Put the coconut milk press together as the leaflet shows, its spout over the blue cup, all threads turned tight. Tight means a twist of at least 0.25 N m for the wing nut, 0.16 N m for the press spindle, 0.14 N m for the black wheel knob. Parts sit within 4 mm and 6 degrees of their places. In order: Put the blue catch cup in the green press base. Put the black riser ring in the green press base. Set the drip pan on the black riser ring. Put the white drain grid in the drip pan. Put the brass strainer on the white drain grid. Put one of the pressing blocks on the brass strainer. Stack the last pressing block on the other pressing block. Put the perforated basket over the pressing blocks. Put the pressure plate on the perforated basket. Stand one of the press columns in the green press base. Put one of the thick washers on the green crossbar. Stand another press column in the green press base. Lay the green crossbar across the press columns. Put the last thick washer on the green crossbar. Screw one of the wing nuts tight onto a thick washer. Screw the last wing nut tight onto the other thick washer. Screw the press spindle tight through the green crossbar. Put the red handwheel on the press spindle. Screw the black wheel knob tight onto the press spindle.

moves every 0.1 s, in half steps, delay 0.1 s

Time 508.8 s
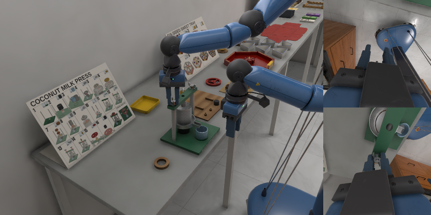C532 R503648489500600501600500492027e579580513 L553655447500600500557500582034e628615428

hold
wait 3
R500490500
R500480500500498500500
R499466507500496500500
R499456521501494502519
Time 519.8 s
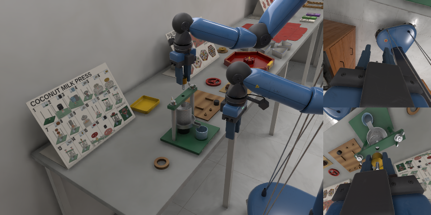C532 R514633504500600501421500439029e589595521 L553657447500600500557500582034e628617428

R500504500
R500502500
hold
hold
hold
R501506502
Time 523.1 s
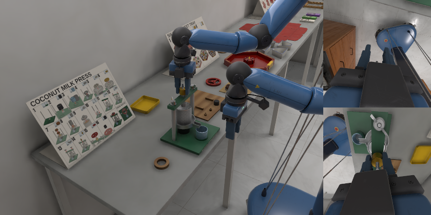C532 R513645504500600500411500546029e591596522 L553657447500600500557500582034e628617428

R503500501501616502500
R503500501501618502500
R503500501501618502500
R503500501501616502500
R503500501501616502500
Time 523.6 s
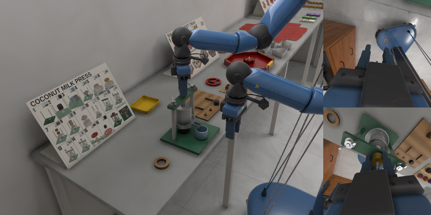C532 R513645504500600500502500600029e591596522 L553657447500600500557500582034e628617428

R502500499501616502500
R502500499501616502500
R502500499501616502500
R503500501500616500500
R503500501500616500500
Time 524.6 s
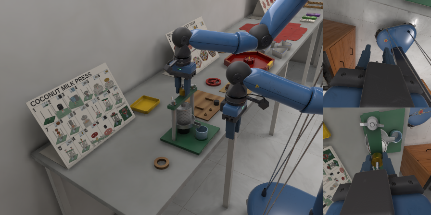C532 R513646504500600500579500439029e591597522 L553657447500600500557500582034e628617428

R502500499500578500509
R500500500500542500500
R500498500500518500500
hold
hold
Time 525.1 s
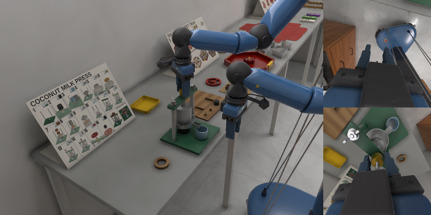C532 R514645504500600500539500408038e591596522 L553657447500600500557500582034e628617428

hold
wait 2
R500500500500450500500
R500500500500400500500
R500500500500384500500
R500500500500384500500
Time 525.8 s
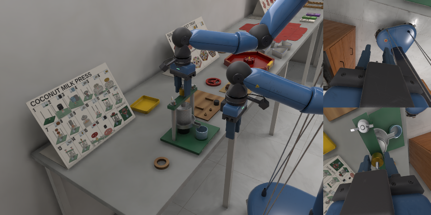C532 R513646504500600500578500437038e591596522 L553657447500600500557500582034e628617428

R501498502500382500500
R503498501500382500500
R502500499500384500500
R500500500500382500500
R500500500500382500500
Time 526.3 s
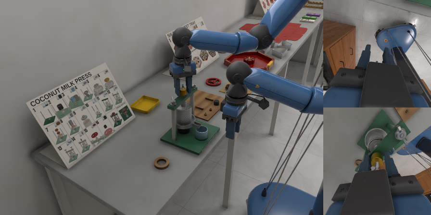C532 R514646504500600500591500542038e591597522 L553657447500600500557500582034e628617428

R500500500500382500500
R500500500500382500500
R500498500502384499500
R500498500502384499500
R502500499500382500500
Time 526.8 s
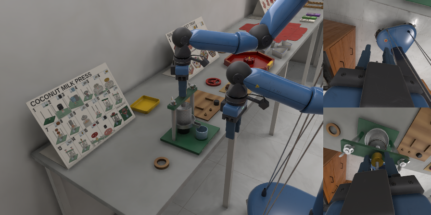C532 R513645504500600500502500600038e591597522 L553657447500600500557500582034e628617428

R500500500500382500500
R500500500500382500500
R500498500500382500500
R501498502500384500500
R500500500500384500500
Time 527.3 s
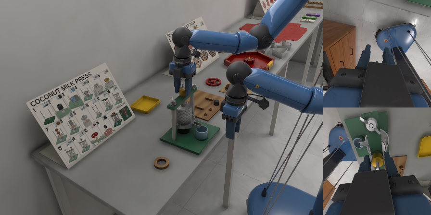C532 R513645504500600500410500545038e591597522 L553657447500600500557500582034e628617428

R502500499502382499500
R502500499502382499500
R500500500500382500500
R500498500500382500500
R500498500500382500500
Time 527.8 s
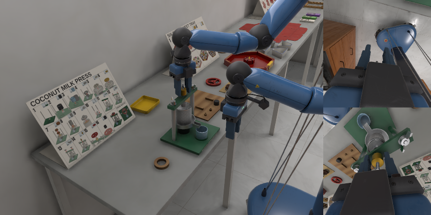C532 R514646504500600500421500439038e591597522 L553657447500600500557500582034e628617428

R500500500500382500500
R500500500500390500478
R500500500500422500500
R500500500500458500500
R500498500500484500500
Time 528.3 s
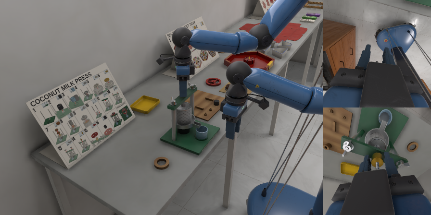C532 R513646504500600500500500400038e591597522 L553657447500600500557500582034e628617428

R501498502500496500500
hold
hold
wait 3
R500498500500550500500
R500498500500600500500
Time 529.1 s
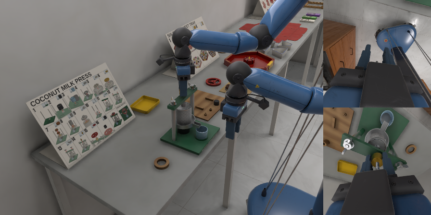C532 R513646504500600500505500400029e591597522 L553657447500600500557500582034e628617428

R500498500500616500500
R500498500500618500500
R500498500500618500500
R501498502500616500500
R501498502500618500500
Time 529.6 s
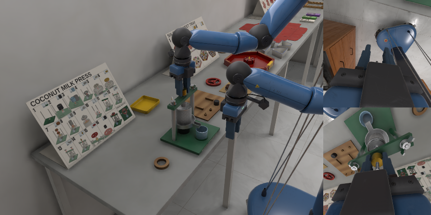C532 R513646504500600500416500446029e591596522 L553657447500600500557500582034e628617428

R501498502500618500500
R501498502500618500500
R503498501501618502500
R503498501501618502500
R503498501500618500500
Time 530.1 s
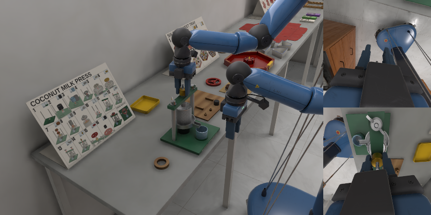C532 R513646504500600500415500552029e591596522 L553657447500600500557500582034e628617428

R503498501500618500500
R503498501501618502500
R503498501500618500500
R503498501500616500500
R503498501500616500500
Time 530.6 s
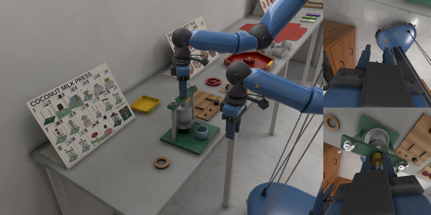C532 R513646504500600500510500599029e591597522 L553657447500600500557500582034e628617428

R502498499500618500500
R502498499500618500500
R502498499500618500500
R503498501500618500500
R502498499500618500500
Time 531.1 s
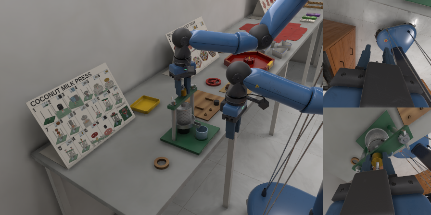C532 R513646504500600500594500534029e591597522 L553657447500600500557500582034e628617428

R502498499500618500500
R502498499500618500500
R502498499500618500500
R502498499500612500510
R500498500500578500509
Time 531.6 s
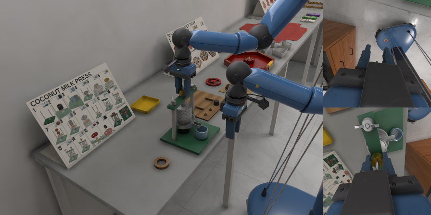C532 R513646504500600500571500430029e591597522 L553657447500600500557500582034e628617428

R500498500500542500500
R502498499500518500500
R503500501
hold
hold
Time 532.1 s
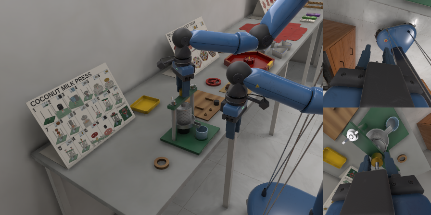C532 R514646504500600500538500408038e591597522 L553657447500600500557500582034e628617428

hold
hold
R500500500500450500500
R500500500500400500500
R500498500500384500500
R500498500500382500500
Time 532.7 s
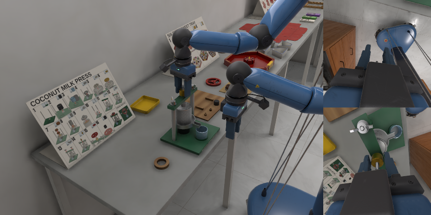C532 R514646504500600500577500436038e591597522 L553657447500600500557500582034e628617428

R500500500500382500500
R500500500500382500500
R500498500500382500500
R500498500500382500500
R500500500500382500500
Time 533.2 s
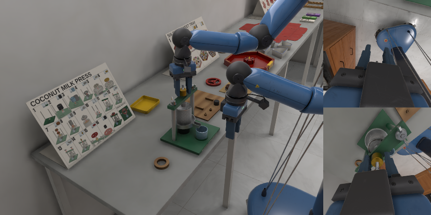C532 R513646504500600500591500542038e591597522 L553657447500600500557500582034e628617428

R500500500502382499500
R502500499502384499500
R502498499500384500500
R500500500499382498500
R500500500499382498500
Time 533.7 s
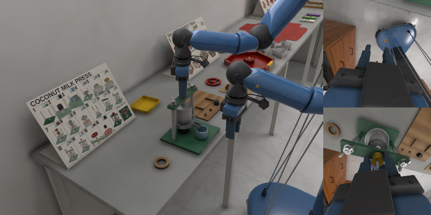C532 R514646504500600500502500600038e591597522 L553657447500600500557500582034e628617428

R500498500500382500500
R501498502500382500500
R500500500500382500500
R500500500500382500500
R500500500500384500500
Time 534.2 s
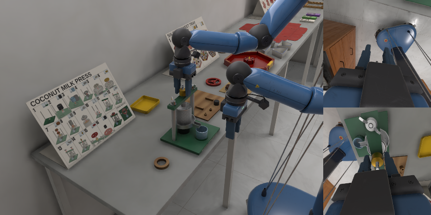C532 R513646504500600500410500545038e591596522 L553657447500600500557500582034e628617428

R500498500500384500500
R500498500500382500500
R502500499500382500500
R502500499500382500500
R500500500500382500500
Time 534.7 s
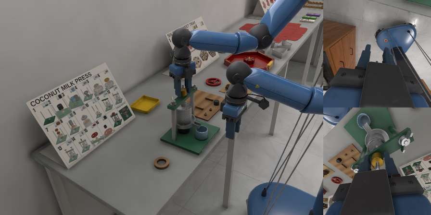C532 R514646504500600500421500439038e591596522 L553657447500600500557500582034e628617428

R500500500500382500500
R500498500500390500478
R500498500500422500500
R500500500500458500500
R500500500500482500500
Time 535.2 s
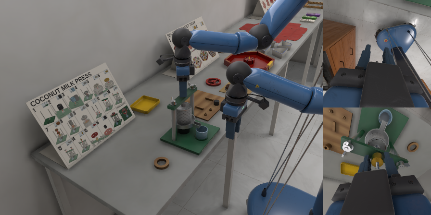C532 R513646504500600500500500400031e591596522 L553657447500600500557500582034e628617428

hold
hold
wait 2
R500500500500550500500
R500500500500600500500
R500500500500616500500
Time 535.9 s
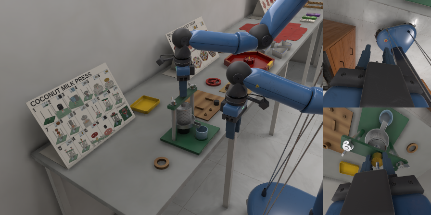C532 R513646504500600500490500401029e591596522 L553657447500600500557500582034e628617428

R500500500500618500500
R500500500500618500500
R500500500500618500500
R501500502501618502500
R501500502501618502500
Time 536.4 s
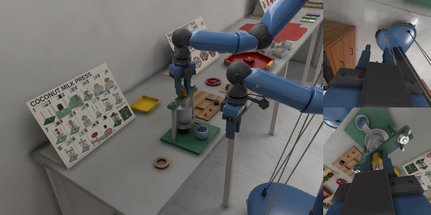C532 R513646504500600500406500466029e591596522 L553657447500600500557500582034e628617428

R501500502500618500500
R501500502501618502500
R502500499501618502500
R502500499500618500500
R503500501500618500500
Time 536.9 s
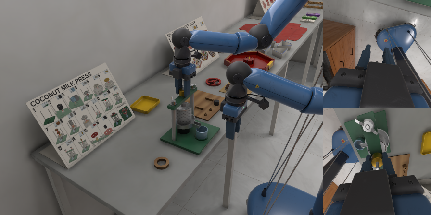C532 R513646504500600500428500570029e591596522 L553657447500600500557500582034e628617428

R503500501500618500500
R503500501500618500500
R503500501500618500500
R503500501500618500500
R502500499502618499500
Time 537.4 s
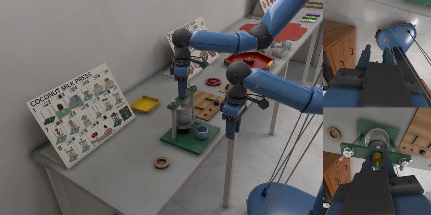C532 R513647504500600500532500595029e591597522 L553657447500600500557500582034e628617428

R502500499502618499500
R502500499500618500500
R503500501500618500500
R502500499500618500500
R502500499500618500500
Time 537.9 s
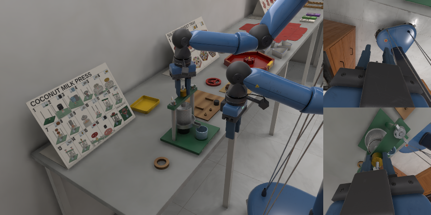C532 R513647504500600500599500512029e591597522 L553657447500600500557500582034e628617428

R502500499500618500500
R502500499500616500500
R502500499500610500510
R500500500500580500509
R500500500500542500500
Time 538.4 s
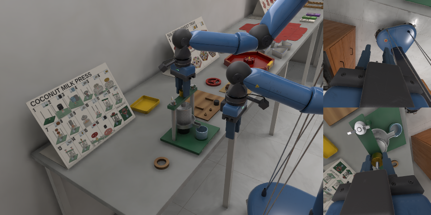C532 R513647504500600500556500417029e591597522 L553657447500600500557500582034e628617428

R500500500500518500500
hold
R500498500
hold
hold
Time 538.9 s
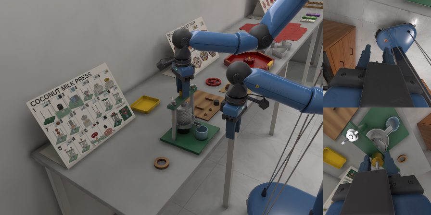C532 R513647504500600500538500408038e591597522 L553657447500600500557500582034e628617428

hold
R500500500500450500500
R500500500500400500500
R500500500500384500500
R500500500500382500500
R500498500500382500500
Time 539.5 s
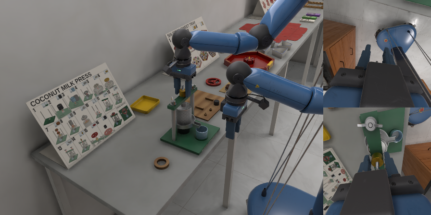C532 R513647504500600500589500455038e591597522 L553657447500600500557500582034e628617428

R503498501500382500500
R503500501500382500500
R500500500500382500500
R500500500500382500500
R500500500500382500500
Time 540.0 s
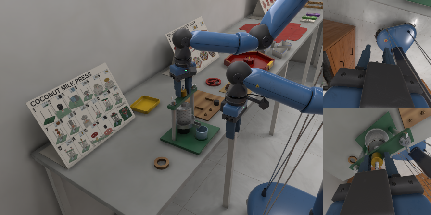C532 R514647504500600500579500561038e591597522 L553657447500600500557500582034e628617428

R500500500502384499500
R500498500502384499500
R500498500499382498500
R500498500499382498500
R500500500500382500500
